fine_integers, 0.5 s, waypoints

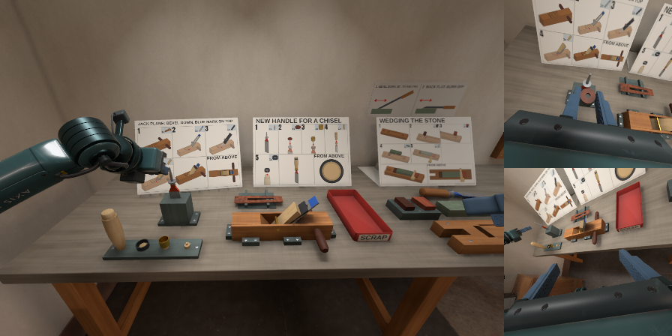R 260 -392 274, 70 37 -61, 11 -90 -43, 110. L 614 120 220, 75 -19 -63, -24 -97 1, 26. Base. Camera 119 -20 452, 87 -19 -45, -22 -98 0
25993,-39198,27363,-24747,1004,-10533,11000,61412,11985,21953,27197,-3294,12974,2637,0,0,0

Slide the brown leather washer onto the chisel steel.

25993,-39199,27364,-24747,1004,-10533,11000,67107,10456,20886,27197,-3299,12960,2321,-14,-3,2
